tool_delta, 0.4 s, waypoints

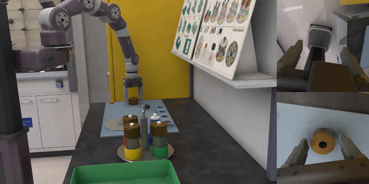R -45 408 1551, 0 100 0, 93 0 37, 73. L -428 211 1629, 0 100 0, 96 0 -29, 94. Base. Camera 442, -1 23 97, 100 4 0

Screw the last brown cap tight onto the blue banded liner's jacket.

R500500500500499500460 L499500500500500500500 B500500500
